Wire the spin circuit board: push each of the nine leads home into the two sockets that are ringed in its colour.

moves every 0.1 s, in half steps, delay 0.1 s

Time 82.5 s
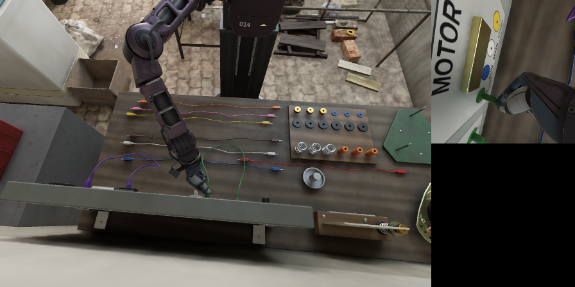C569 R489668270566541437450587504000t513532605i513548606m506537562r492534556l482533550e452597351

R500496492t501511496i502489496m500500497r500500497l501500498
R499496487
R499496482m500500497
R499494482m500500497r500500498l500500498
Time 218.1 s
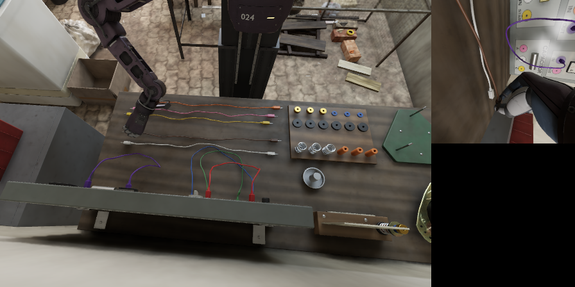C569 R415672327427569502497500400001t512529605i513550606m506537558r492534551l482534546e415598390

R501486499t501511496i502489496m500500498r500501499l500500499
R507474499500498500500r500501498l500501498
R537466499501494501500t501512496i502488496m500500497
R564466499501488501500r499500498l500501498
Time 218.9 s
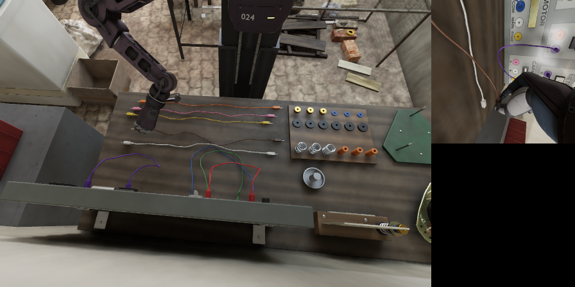C569 R430664326427568496506501400001t512530604i513549606m506538553r491536547l482535543e416599389

R540496499501494501500e525562545
R544496503501492501500t501513496i502487495e534572555
R569496502500484503500t502512496i502488495e553588555
R595496500501478504500e571600551
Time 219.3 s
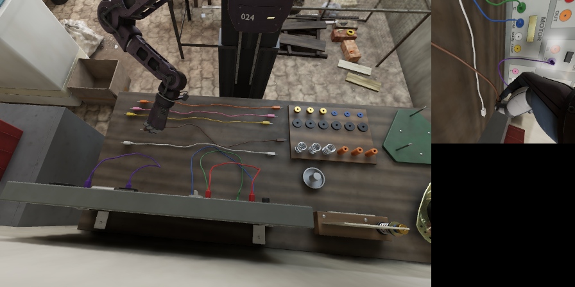C569 R441664326427567491514502401001t512530604i513549605m506538553r491536547l482535543e424615399

R606496498503472506500t502513495i502488495e579592539
R609498495505466506500t501512496i501489496e579578528
R609500492505462506500t502513496i502487496e577566522
R608500488505460506500t502512496i502489496e578558518
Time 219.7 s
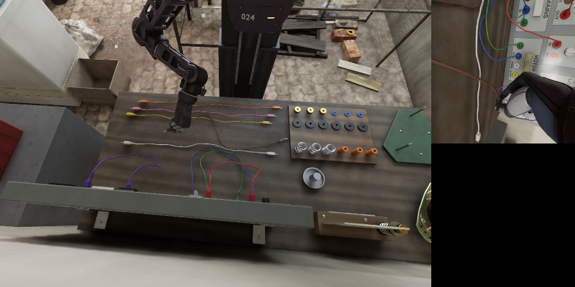C569 R464663325428565476537506407001t512530604i513549605m506538553r491536547l482535543e441633406

R605500485505458506500t502513495i502487495e576548512
R606498482505454506500e572542505
R607498478505452506500t502516494i502485494e556532487
R603498473505452506500t502518493i503483493e534522460
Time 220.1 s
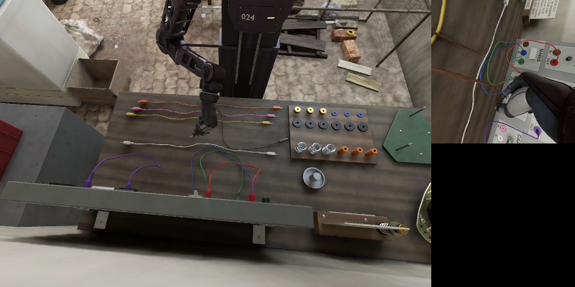C569 R486663321436563456564512424001t512530604i513549605m506538553r491536547l482535543e456642406

R602500469507452507500t503520492i504480492
R599500466507454507500t503523490i504478490
R599500463505456506500t504525489i505476488
R598500459507458505500
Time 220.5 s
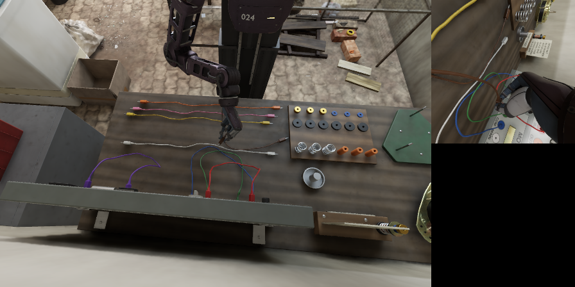C569 R508662313451562439585519450000t512531604i514549605m506538553r491536547l482535543e463646392

R595502453506462503500
R592502446504466504500
R586504437504470504500
R578506428506474503500
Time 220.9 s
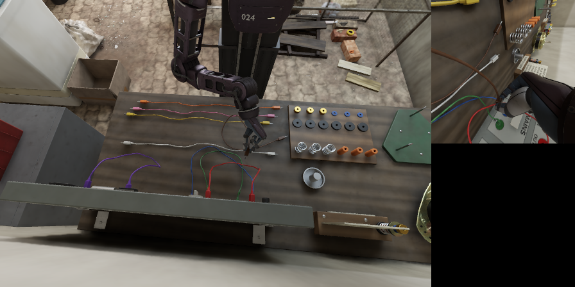C569 R528663301465563431594523474000t512531604i513549605m506538553r491536547l482535543e472646374

R565508416504476502500e530472405
R549510409504480502500e523464406
R528514401504484502500
R511514403503486500500
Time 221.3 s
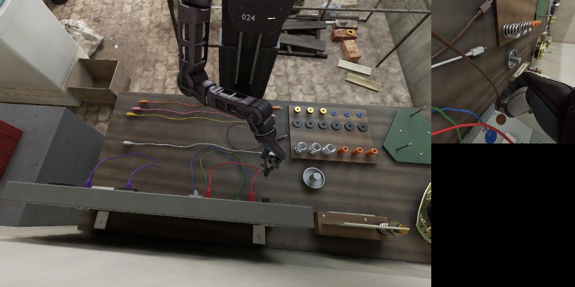C569 R540665282474564428596526489000t512531604i513549605m506538553r491536547l482535543e478639355

R498512418
R494510435500498500500
R492506456
R495502474
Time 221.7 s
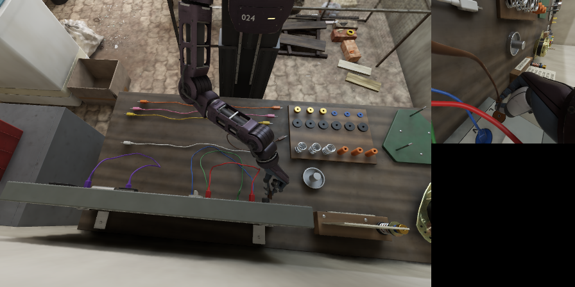C569 R540667268477565427596526493000t512531604i513549605m506538553r491536547l482535543e481633346

Rt504521491i504480491
Rt503514495i502487495r500501499
Rt503512496i502489496
hold
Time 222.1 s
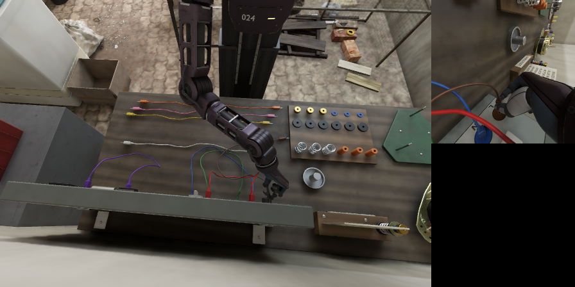C569 R539667266477564427596526493001t513530604i513549605m506538553r491536547l482535543e481633345

Rt502512496
hold
hold
hold
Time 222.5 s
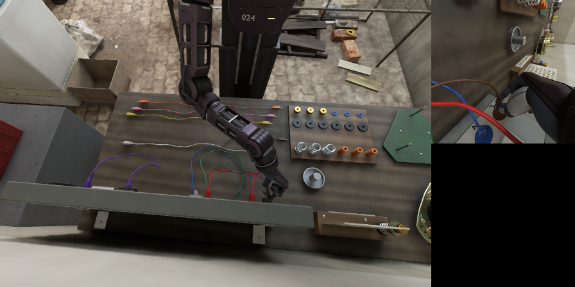C569 R539667266477564427596526493001t513530604i513549605m506538553r491537547l482535543e481633345

R501502501
hold
R503500503
hold
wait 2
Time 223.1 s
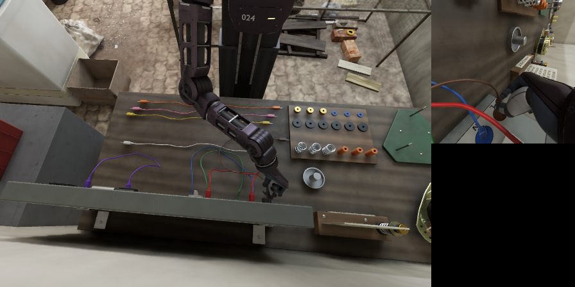C569 R539667266477564427596526493001t513530604i513549605m506538553r491537547l482535543e481633345

R500498494503502500500
R500498489504502499500
R499500487503502500500
R500498489
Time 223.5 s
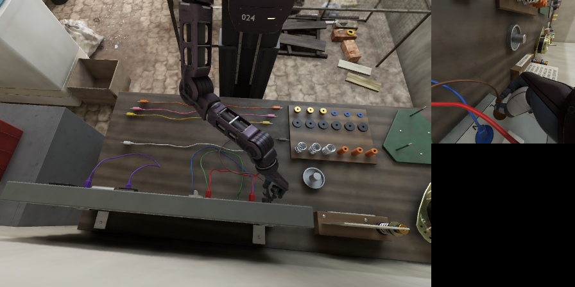C569 R539668264476566429596526492001t513530604i513549605m506538553r491537547l482535543e482632344

R500498489
R500498489
R500498489
R499498487t501513495i502487495
